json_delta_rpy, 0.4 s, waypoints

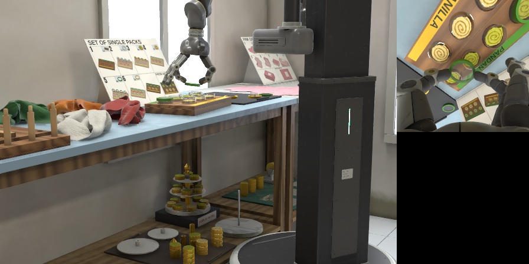R 429 262 97, 2 9 -100, 23 97 9, 49, tips 0 -38 161, 30 101 173, 0 34 161, -30 101 173. Base. Camera -1518 1248 277, 87 -45 -17, -46 -89 -1

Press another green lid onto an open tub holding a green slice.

{"arm": {"position": {"x": -44.2, "y": 79.4, "z": -1.7}, "rotation": {"roll": 0.6, "pitch": 0.2, "yaw": 0.5}, "grip": 0.22, "thumb": {"thumb_x": 0.0, "thumb_y": 3.6, "thumb_z": -1.1}, "index": {"index_x": 0.0, "index_y": -0.4, "index_z": 0.2}, "middle": {"middle_x": 0.0, "middle_y": -6.1, "middle_z": -1.9}, "ring": {"ring_x": 0.0, "ring_y": -0.2, "ring_z": 0.1}}, "base": {"forward": -0.1, "left": 0.0, "turn_left": 0.0}}
